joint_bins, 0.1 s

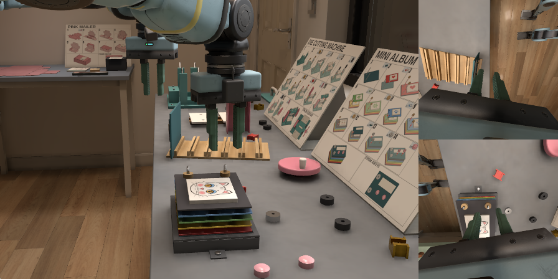R joints 120 14 -109 63 -79 76 126, 617 -107 129, 1 -1 -100, 98 20 0, 34. L joints 119 43 -97 106 -88 85 139, 493 198 172, 0 0 -100, -97 24 0, 22. Torso joints 416. Base. Camera 502 -850 348, 11 96 -27, 99 -12 0

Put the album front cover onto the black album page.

128 128 128 128 128 128 128 78 127 125 129 118 128 128 122 50 128 128 128 128
